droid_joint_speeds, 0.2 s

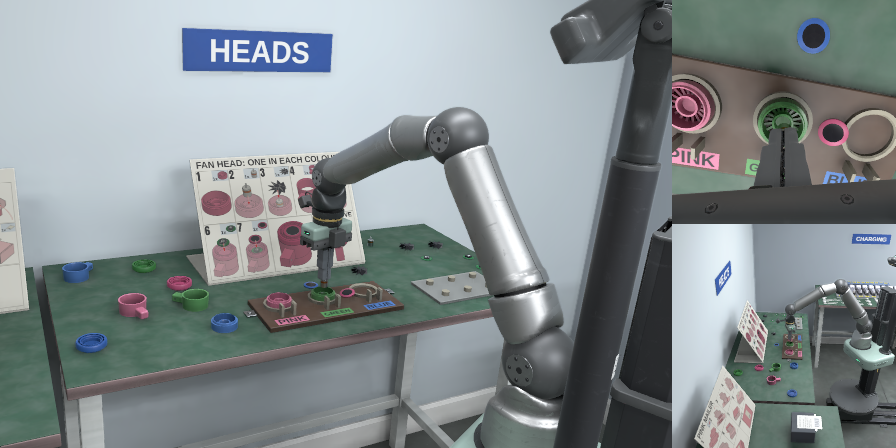R joints 15 30 0 90 0 60 -4, 576 -136 72, 0 0 -100, -18 -98 0, 1. Torso joints 381. Base. Camera -229 933 644, 56 -76 -32, -79 -61 6

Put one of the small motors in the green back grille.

[-0.01, 0.00, 0.00, 0.02, 0.00, -0.03, 0.01, 1.00, 0.000, 0.000, 0.000, 0.00]
